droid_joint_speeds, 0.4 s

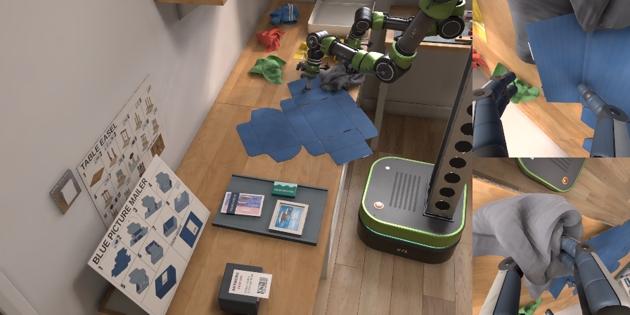R joints -11 -14 113 -16 -84 -105, 396 -134 56, -2 39 -92, -48 80 36, 0, tips 0 -12 146, 12 2 146, -12 1 146. L joints -25 14 79 -15 -94 -33, 581 2 52, 43 -34 -84, -37 78 -50, 96, tips 0 52 147, 12 -62 147, -12 -62 147. Torso joints 683. Base. Camera 117 1621 1221, 33 -64 -70, -92 -38 -10

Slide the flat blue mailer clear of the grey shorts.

[0.00, 0.00, 0.00, 0.00, 0.00, 0.00, 1.00, 0.000, -0.025, 0.017, 0.000, 0.021, 0.012, 0.000, 0.021, 0.012, -0.13, 0.24, -0.34, -0.20, -0.31, 0.12, 0.00, 0.000, 0.027, -0.008, 0.000, 0.000, 0.000, 0.000, 0.000, 0.000, 0.000, 0.000, 0.000, 0.000]
